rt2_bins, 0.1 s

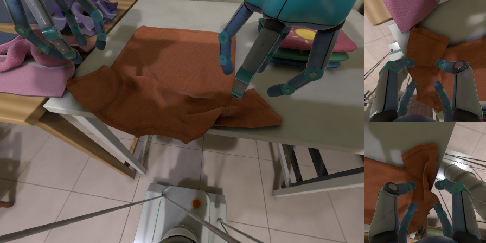R 313 -62 100, 1 3 -100, -86 51 1, 52, tips 0 -33 123, 33 0 123, 0 33 123, -33 0 123. L 354 227 95, -9 -10 -99, 88 45 -12, 56, tips 0 35 123, 35 0 124, 0 -35 123, -34 0 123. Base. Head 9 57. Camera 146 10 227, 53 8 -84, 15 -99 0

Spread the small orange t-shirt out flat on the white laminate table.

0 127 128 124 127 128 127 149 128 128 128 128 128 128 128 128 128 128 128 128 130 133 125 132 125 122 142 128 128 128 128 128 128 128 128 128 128 128 128 128 128 128 128 128
